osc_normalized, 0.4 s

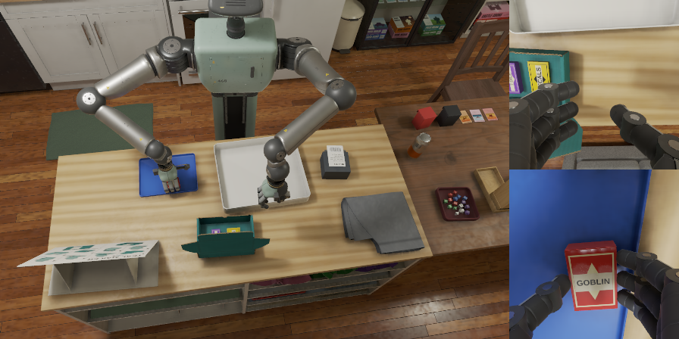R 374 -300 33, 0 1 -100, 98 21 1, 44, tips 0 -32 145, 23 30 147, 0 30 147, -23 30 147. L 582 121 258, 1 1 -100, 0 100 1, 31, tips 0 25 145, 23 -23 146, 0 -24 147, -23 -24 147. Base. Camera 1195 -40 1584, -49 7 -87, 6 100 4

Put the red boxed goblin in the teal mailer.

[-0.003, 0.002, 0.074, 0.000, 0.000, 0.000, 0.55, 0.000, 0.019, -0.003, 0.000, -0.013, -0.001, 0.000, -0.017, -0.003, 0.000, -0.012, -0.003, 0.000, 0.000, 0.000, 0.000, 0.000, 0.000, 0.50, 0.000, 0.000, 0.000, 0.000, 0.000, 0.000, 0.000, 0.000, 0.000, 0.000, 0.000, 0.000, 0.000, 0.000, 0.000]
